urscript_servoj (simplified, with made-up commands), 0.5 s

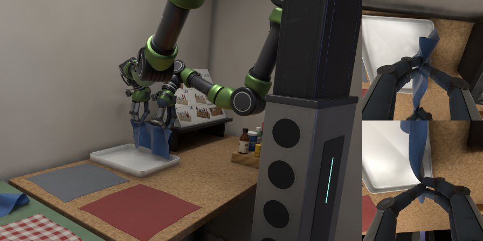R joints -5 12 98 41 -107 100, 520 -118 951, 0 -1 -100, 14 -99 1, 0, tips 0 -4 141, 12 8 144, -12 8 144. L joints -24 42 50 34 -72 117, 661 -98 952, -1 2 -100, 14 -99 -2, 0, tips 0 6 143, 12 -7 145, -12 -9 145. Torso joints 715. Base. Camera -419 752 1226, 69 -70 -19, -71 -71 6
right: servoj([-0.0804, 0.2033, 1.7093, 0.7241, -1.8671, 1.7491])
right: rq_move(255)
right: set_thumb([0.000, -0.004, 0.141])
right: set_index([0.012, 0.008, 0.144])
right: set_middle([-0.012, 0.008, 0.144])
left: servoj([-0.4184, 0.7339, 0.8725, 0.5901, -1.2611, 2.0482])
left: rq_move(255)
left: set_thumb([0.000, 0.006, 0.143])
left: set_index([0.012, -0.007, 0.145])
left: set_middle([-0.012, -0.009, 0.145])
set_torso([0.715])
set_base([0.000, 0.000, 0.0000])

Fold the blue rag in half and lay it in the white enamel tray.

right: servoj([-0.1024, 0.2001, 1.6842, 0.6980, -1.8380, 1.7437])
right: set_thumb([0.000, 0.008, 0.136])
right: set_index([0.012, -0.003, 0.139])
right: set_middle([-0.012, -0.002, 0.140])
left: servoj([-0.4070, 0.7264, 0.8537, 0.6101, -1.2379, 2.0173])
left: set_thumb([0.000, -0.009, 0.135])
left: set_index([0.012, 0.006, 0.139])
left: set_middle([-0.012, 0.004, 0.140])
set_base([0.000, 0.000, 0.0001])
